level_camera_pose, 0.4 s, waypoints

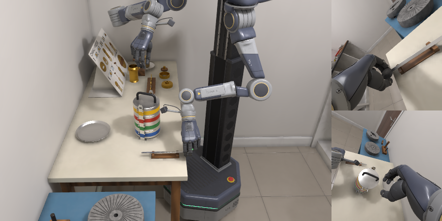R -96 561 1203, 0 100 -1, -47 -1 -88, 25, tips 15 26 125, 24 67 126, 7 66 126, -10 40 66, -21 39 60. L 89 860 957, 9 99 -6, -1 6 100, 13, tips 15 -29 124, 24 -61 125, 6 -54 125, -10 -40 66, -22 -39 59. Base. Camera 883, 0 56 83, 100 1 0
R476640551500600499453499412025t500500500i500500500m500500500r500500500l500500500 L522715489509599494499506600013t500500500i500500500m500500500r500500500l500500500 B500500500

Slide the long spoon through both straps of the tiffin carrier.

R476640551500600500452500412025 L526715489509599494499506600008t500497499i500501500m500502500r500500496l501499496
